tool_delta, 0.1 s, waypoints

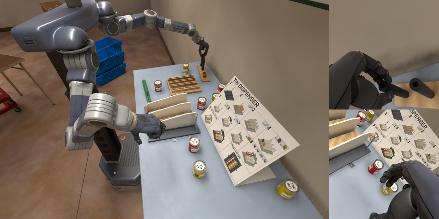R -82 474 352, -1 100 0, 86 1 51, 59, tips 15 10 124, 24 83 125, 7 83 125, -10 40 66, -21 39 59. L 278 601 1244, -1 100 0, -90 -1 -43, 11, tips 16 -34 124, 24 -60 125, 6 -59 125, -10 -40 62, -21 -40 57. Base. Camera 720, -4 69 72, 100 5 0

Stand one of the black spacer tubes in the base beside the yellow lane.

R500499500500500500501t500500500i500501500m500501500r500500500l501499499 L501502425501500501489t501486496i499506498m500506497r500500497l500500497 B499500500
